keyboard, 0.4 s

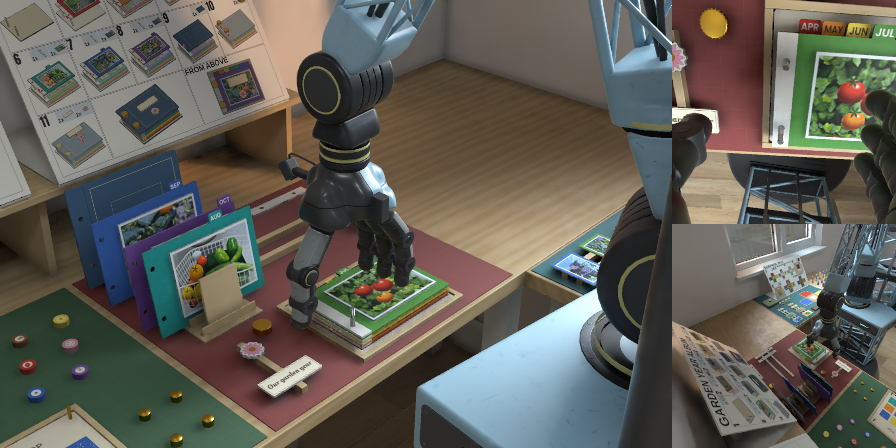R 9 671 997, 0 100 0, 69 0 72, 128, tips 0 -74 179, 30 74 180, 0 77 179, -30 77 179. Camera 747, 0 50 86, 100 0 0

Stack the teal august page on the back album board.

> a54 r36 s21 k3 q20 j6 z12 middle 0 -2 0 ring 0 -3 1
